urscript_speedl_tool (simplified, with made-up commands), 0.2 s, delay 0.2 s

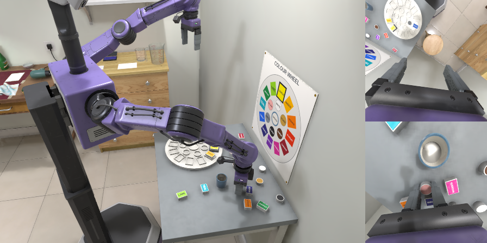R 212 838 667, 0 100 0, 25 0 97, 29. L 29 397 1187, 0 100 0, -55 0 84, 94. Base. Camera 864, -2 59 81, 100 3 0

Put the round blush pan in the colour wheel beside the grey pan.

right: speedl(in_tool([0.030, 0.039, -0.120, 0.00, 0.00, 0.00]), a=5)
right: rq_move(184)
left: speedl(in_tool([0.000, 0.000, 0.000, 0.00, 0.00, 0.00]), a=5)
left: rq_move(0)
set_base([0.000, 0.000, 0.00])
